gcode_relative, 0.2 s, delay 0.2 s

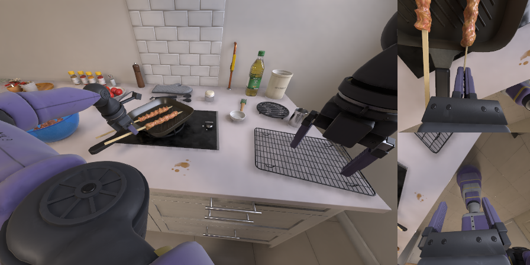R 352 49 241, 0 0 -100, 0 -100 0, 68. L 148 536 86, 30 6 -95, 20 -98 0, 2. Camera 90 69 421, 48 58 -65, 77 -64 0

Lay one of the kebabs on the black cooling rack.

T1 G91 G1 X-0.7 Y-0.2 Z0.2
T2 G91 G1 X22.3 Y-18.8 Z28.7 A1.1 B-3.4 C-3.4 S2.9
